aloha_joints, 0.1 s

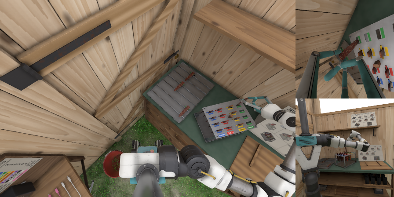R joints 122 123 -92 99 -83 76 16, 365 -652 283, 70 3 -71, -55 66 -51, 44, tips 0 -20 199, -38 -22 122, -19 11 200. Torso joints 391. Base. Camera 48 -14 1033, 42 0 -91, -1 -100 -1
[2.123, 2.149, -1.603, 1.735, -1.447, 1.326, 0.280, 0.25, 0.000, -0.020, 0.199, -0.038, -0.022, 0.122, -0.019, 0.011, 0.200, 0.391, 0.000, 0.000, 0.000]

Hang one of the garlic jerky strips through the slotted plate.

[2.119, 2.144, -1.612, 1.724, -1.448, 1.324, 0.274, 0.17, 0.000, -0.018, 0.199, -0.038, -0.022, 0.122, -0.016, 0.008, 0.199, 0.391, 0.000, 0.000, 0.000]
